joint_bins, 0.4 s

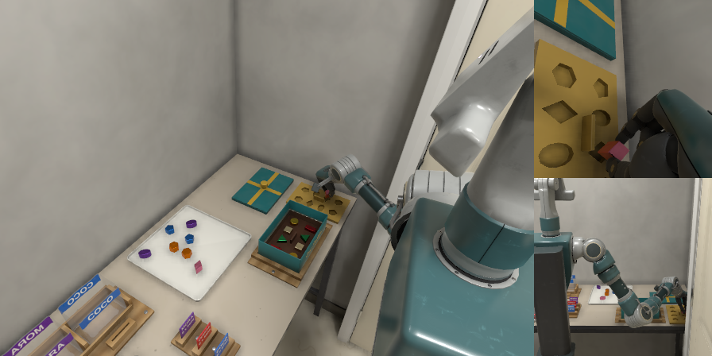R joints -15 30 43 91 14 -61 -1, 303 -648 844, -19 -25 -95, 79 -62 0, 7, tips 15 30 125, 16 61 125, 7 44 66, -10 41 59, -22 40 53. Torso joints 787. Base. Camera 170 287 1628, 29 -72 -63, -92 -40 4

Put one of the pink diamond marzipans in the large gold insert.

129 126 126 120 126 136 127 0 128 128 128 128 128 128 128 128 128 128 128 128 128 128 128 128 128 128 128
